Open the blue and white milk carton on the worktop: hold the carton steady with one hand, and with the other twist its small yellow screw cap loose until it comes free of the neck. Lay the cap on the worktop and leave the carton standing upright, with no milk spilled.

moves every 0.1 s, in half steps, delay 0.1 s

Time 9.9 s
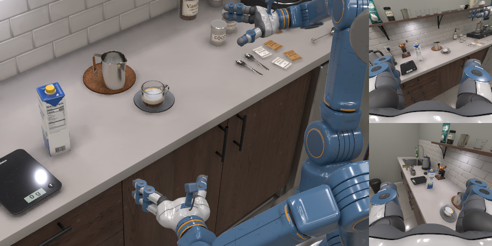C541 R547730622402507479479493597114t500428616i515570617m485570617e609684570 L502738474469507595595508530115t500572616i515429617m485429617e579687423

hold
R494504500t500505500i500495500m500495500
R482512498499500497500
R468522495500498494500
R456530493499498489500t500504499i500496499m500496499
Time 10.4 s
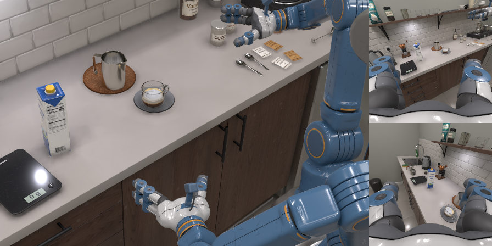C541 R544732622403508479478494597111t500432616i515566618m485566618e609684570 L502738474469507595595508530115t500572616i515429617m485429617e579687423

R439540492500498487500t500502501i500498501m500498501
R425550491498496487500t500509503i500493502m500493502
R415556490499496485500t500503501i500498501m500498501
R410560491499498483500t500507501i500495501m500495501
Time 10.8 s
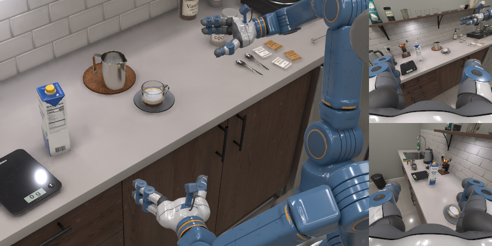C541 R527743620405519476475497597100t500438618i515561619m485561619e604687577 L502738474469507595595508530115t500572616i515429617m485429617e579687423

R408562490499498485500t500509501i500492501m500492501
R407562487499498485500t500510501
R405562489501498485500t500494498i500504498m500504498
R405562489502498488500
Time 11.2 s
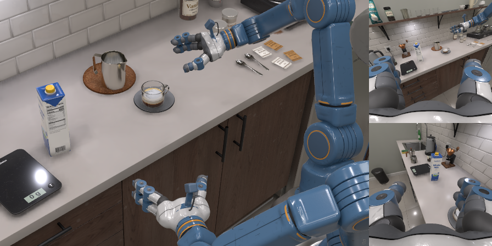C541 R506757617408529473472500596087t500446618i515556619m485556619e594693585 L502738474469507595595508530115t500572616i515429617m485429617e579687423

R407562487501500490500
R407562487501500492500
R406562489501502492500
R405562489501502492500i500501500m500501500
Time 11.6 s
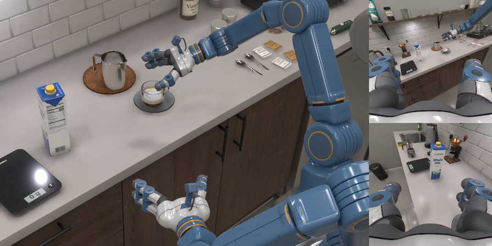C541 R488769615410535473472502596103t500436616i515562617m485562617e584700591 L502738474469507595595508530115t500572616i515429617m485429617e579687423

R405562487
R405560487501502496500
R405560489
R405560487503504499500
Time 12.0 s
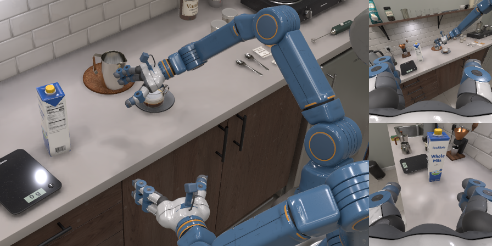C541 R466783612412539474472503596105t500436616i515563617m485563617e569712596 L502739474469507595595508530115t500572616i515429617m485429617e579687423

R407558487
R412552487504504501500
R422546488
R436536491501504503500
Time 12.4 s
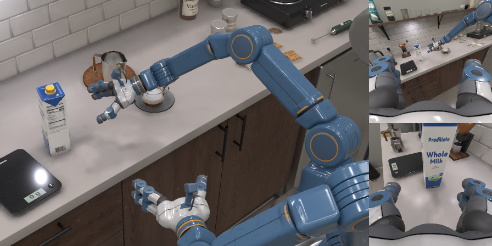C541 R446795609411540476474501597105t500436616i515563617m485563617e554728596 L502739474469507595595508530115t500572616i515429617m485429617e579687423

R449526493
R464516494502504501500
R480510497
hold
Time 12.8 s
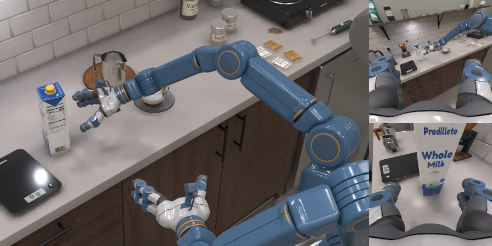C541 R436801607411539478476500597105t500436616i515563617m485563617e545738593 L502739474469507595595508530115t500572616i515429617m485429617e579687423

R500500500
hold
hold
R492502499
R480504497500498500500
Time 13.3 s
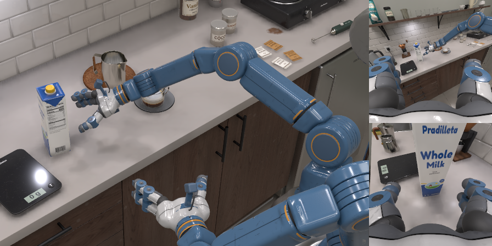C541 R435801607411539479477500597105t500436616i515563617m485563617e545739592 L502739474469507595595508530115t500572616i515429617m485429617e579687423

R466508495t500505500i500495500m500495500
R456510493500498500500
R450510491i500495500m500495500
R449506487t500504500i500495500m500495500
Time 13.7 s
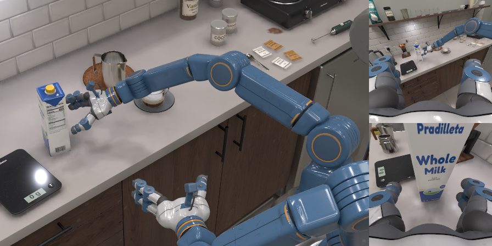C541 R428803606411540477475500597099t500439616i515560617m485560617e539747589 L502739474469507595595508530115t500572616i515429617m485429617e579687423

R454502486t500501500i500499500m500499500
R463500490t500505501i500496501m500496501
R477500492499500502500t500502500i500497500m500497500
R491500495t500504500i500496500m500496500
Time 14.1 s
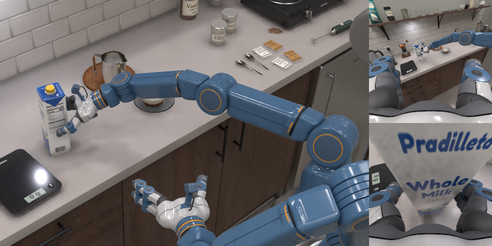C541 R419804603411540477475500597093t500442616i515557617m485557617e533762582 L502739474469507595595508530115t500572616i515429617m485429617e579687423

R498498499t500509500i500492500m500492500
Rt500501500i500499500m500499500
Rt500505500i500495500m500495500
Rt500501500i500498500m500498500
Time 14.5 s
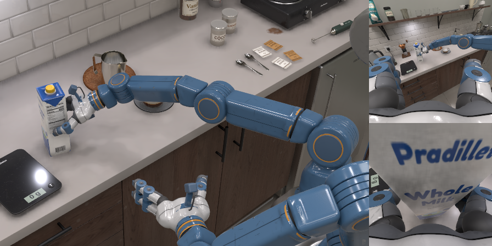C541 R417804603411539477475500597081t500448616i515552618m485552618e533766580 L502738474469507595595508530115t500572616i515429617m485429617e579687423

Rt500507500i500492500m500492500
Rt500511500i500488500m500488500
hold
Rt500503500i500497500m500497500
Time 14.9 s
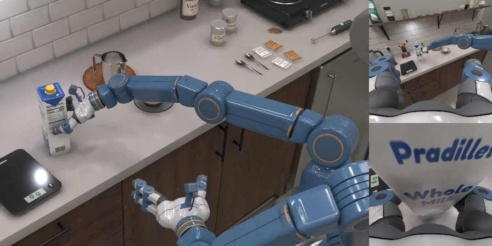C541 R417804603411539477475500597068t500454617i515544618m485545618e533766580 L502739474469507595595508530115t500572616i515429617m485429617e579687423

Rt500506498i500496499m500494499
Rt500512497i500493498m500490498
hold
Rt500515497i500488498m500486498
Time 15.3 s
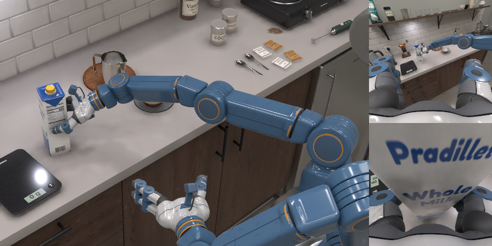C541 R417804602411539477475500597063t500456616i515541617m485544617e533766580 L502739474469507595595508530115t500572616i515429617m485429617e579687423

Rt500515497m500486498
hold
hold
hold
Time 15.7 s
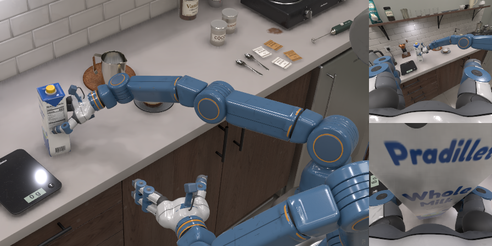C541 R417804602411539477475500597062t500456616i515540617m485543617e533766580 L502739474469507595595508530115t500572616i515429617m485429617e579687423

hold
R503496503
hold
hold
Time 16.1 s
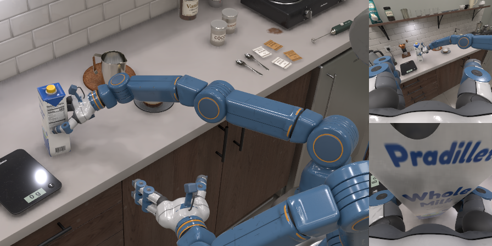C541 R417804603411539477475500597062t500456616i515540617m484542617e533765580 L502739474469507595595508530115t500572616i515429617m485429617e579687423

R502496501
R506490502
R511482504
R526476505500502500500
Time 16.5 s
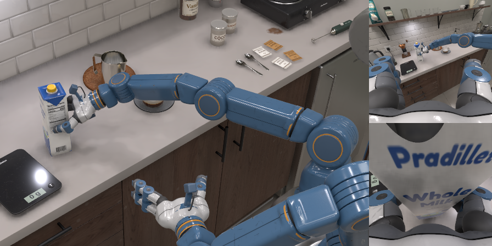C541 R418804603411539477475500597062t500457616i514540617m483542617e533763581 L502739474469507595595508530115t500572616i515429617m485429617e579687423

R540476505
R554478508500502500500
R564484511500502500500i502489498m503487498
R576488513500502500500
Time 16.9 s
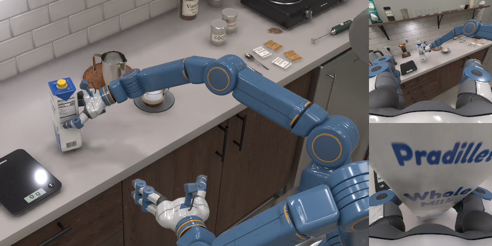C541 R429800605410539479477500597062t500457616i514541617m483542617e541743589 L502739474469507595595508530115t500572616i515429617m485429617e579687423

R585492512500502500500
R588492513500502500500e560440533
R590494514500504500500e554448527
R588496515
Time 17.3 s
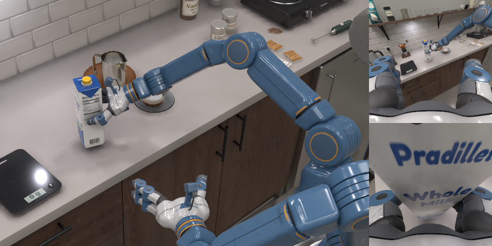C541 R445799608410540481479500598062t500456616i514540617m484542617e551733596 L502739474469507595595508530115t500572616i515429617m485429617e579687423

R588498515499502502500
R588496515499504502500
R586496515
R578496514500502500500
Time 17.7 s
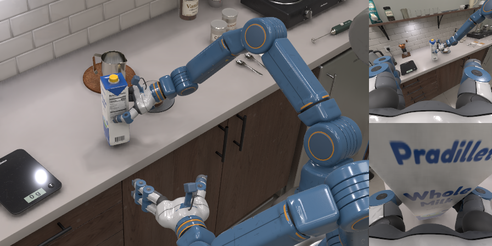C541 R465799611409539484483500598062t500456616i514540617m484542617e563723600 L502739474469507595595508530115t500572616i515429617m485429617e579687423

R568500513500502500500
R556500511500502500500
R547500510
R534502505
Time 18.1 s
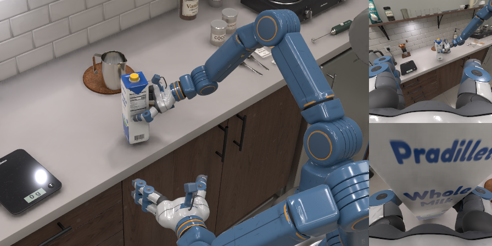C541 R478800614409540486484500599062t500456616i514540617m484542617e571718601 L502739474469507595595508530115t500572616i515429617m485429617e579687423

R523504501
R510508501
R504512501i503490498m503487498
R503512499
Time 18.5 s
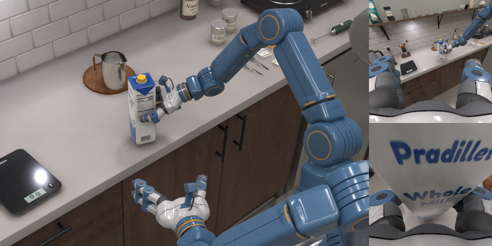C541 R482802615409539486484500599062t500456616i514540617m484542617e573717602 L502739474469507595595508530115t500572616i515429617m485429617e579687423

R503508499499502502500
R502504501
hold
R503496499
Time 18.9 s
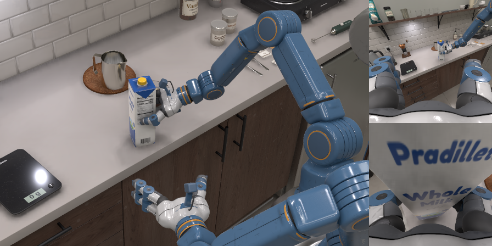C541 R482804615409539486485500599062t500456616i515540617m484542617e572719603 L502739474469507595595508530115t500572616i515429617m485429617e579687423

hold
R503498499t500512498i501492499m502490499 L502500501t500498500i500503500m500503500
Rt500504500i500497500m501497500 L501504509498500499500t500495500i500505500m500505500
Rt500499500i500501500m500501500 L500510519497500497500t500495500i500505500m500505500
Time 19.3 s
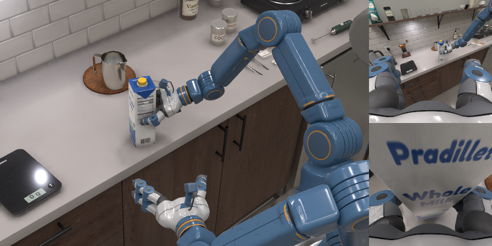C541 R483804615409539486485500599062t500456616i515540617m484543617e572719603 L502739474469507595595508530115t500571616i515431618m485431618e579687423

Rt500499500i500501500m500501500 L500516532496500494500t500495500i500504500m500504500
Rt500499500i500502500m500502500 L498522544494502492500t500498500i500501500m500501500
Rt500498500i500502500m500502500 L496530556492502491500t500492503i500506502m500506502
R500500500t500495500i500507500m500505500 L494536566491500490500t500499500i500501500m500501500
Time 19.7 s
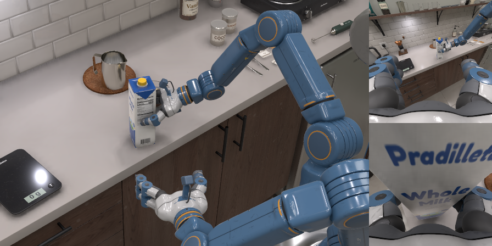C541 R483804615409539486485500599068t500453616i515543617m484545618e572719603 L501744484471513595596504529107t500565616i515436618m485436618e576687425

Rt500488500i501512500m501511500 L494540578491500489500t500493501i500505501m500505501
Rt500483499i501517500m501515500 L494544585489502488500t500489502i500509502m500509502
Rt500487500 L493548588489502488500t500502499i500499499m500499499
R502500501501500498500t500493500 L491546588489500490500
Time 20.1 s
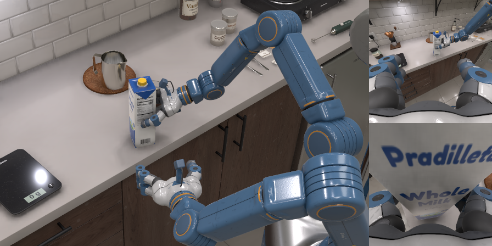C541 R483804615409539486485500599094t500440616i515556618m485557618e572719603 L499754502473523594596498528093t500557618i515442619m485442619e567689431

R511498504500500494500 L491546588491500490500
R525494507501500490500 L494546587491500490500
R539488509502500482500 L494546587490500492500
R551482511500502475500 L491544588491500495500
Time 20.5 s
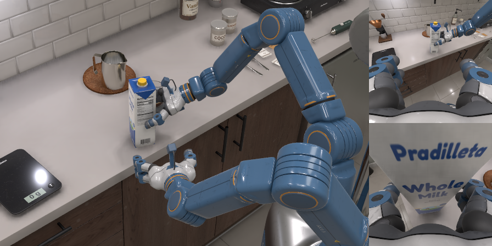C541 R488803616412546487485500599100t500438616i515560618m485560618e575714601 L497764522476532592596493528104t500564616i515437618m485437618e556693440

R561470512486512466500 L491546588493500496500
R564462516471524461500t500502500i500498500m500498500 L492546586495498496500
R557456513463534460500t500508500i500492500m500492500e519440445 L492542578494498498500
R545452511460540461500t500511500i500488500m500489500e504446438 L493536571
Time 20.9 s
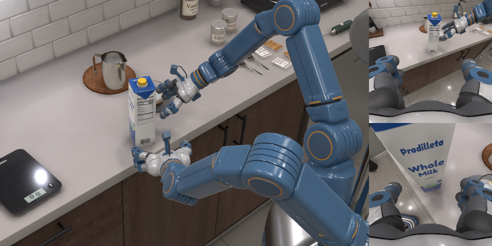C541 R499796619424564489499516599099t500438616i516560617m485560618e580705595 L495773539477536590596491528105t500564616i515437618m485437618e548697450

R533446507462542464500t500511500i500488500m500489500e498454438 L490534566496498501500
R522442503465544467500t500511500i500488500m500489500e495462441 L491534564
R515440501467548466500t500511500i500488500m500489500e490468444 L493534565497498501500
R503438499470552464500t500511500i500488500m500488500e477476444 L492534567
